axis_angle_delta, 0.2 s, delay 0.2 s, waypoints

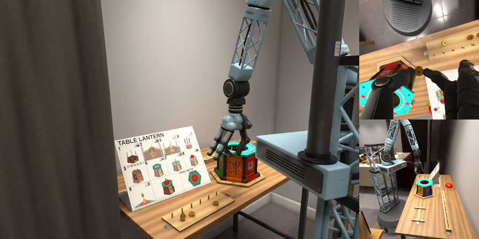R 397 195 1001, 0 1 -100, -10 100 1, 19, tips 0 -23 175, 30 106 172, 0 19 177, -30 102 174. Base. Camera -551 698 1377, 94 -26 -21, -27 -96 -2

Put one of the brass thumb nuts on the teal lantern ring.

position: 9.9 -9.0 0.0; rotation: -0.02 0.00 1.00 27.2; gripper: 0.4; thumb: 0.0 0.6 -0.2; index: 0.0 0.3 -0.2; middle: 0.0 -1.1 -0.3; ring: 0.0 0.5 -0.3
base: -0.1 0.0 0.0
